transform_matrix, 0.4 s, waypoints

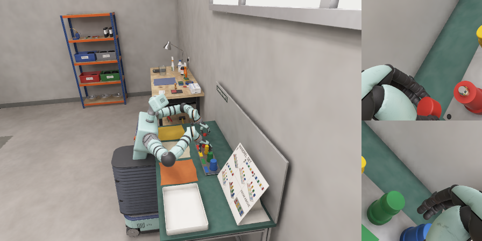R 492 -292 134, 0 0 -100, 100 0 0, 53, tips 12 6 104, 18 72 105, 4 72 105. L 552 -9 107, 0 1 -100, -94 34 0, 20, tips 12 -22 104, 17 -55 105, 3 -54 105. Base. Camera 188 -1733 1131, 8 89 -45, 99 -12 -4
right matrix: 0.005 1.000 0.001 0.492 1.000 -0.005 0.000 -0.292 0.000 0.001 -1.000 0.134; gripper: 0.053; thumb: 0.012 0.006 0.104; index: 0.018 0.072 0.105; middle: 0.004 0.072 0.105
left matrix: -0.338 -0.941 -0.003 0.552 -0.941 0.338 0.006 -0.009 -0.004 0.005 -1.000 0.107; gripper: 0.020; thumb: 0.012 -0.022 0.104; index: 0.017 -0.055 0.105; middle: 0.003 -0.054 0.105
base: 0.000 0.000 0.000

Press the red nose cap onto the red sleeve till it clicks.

right matrix: 0.004 1.000 0.001 0.492 1.000 -0.004 0.000 -0.292 0.000 0.001 -1.000 0.134; thumb: 0.013 0.007 0.105; index: 0.017 0.072 0.105
left matrix: -0.436 -0.900 -0.002 0.540 -0.900 0.436 -0.003 -0.054 0.004 0.001 -1.000 0.104; gripper: 0.005; thumb: 0.014 -0.043 0.097; index: 0.017 -0.040 0.100; middle: 0.004 -0.049 0.103
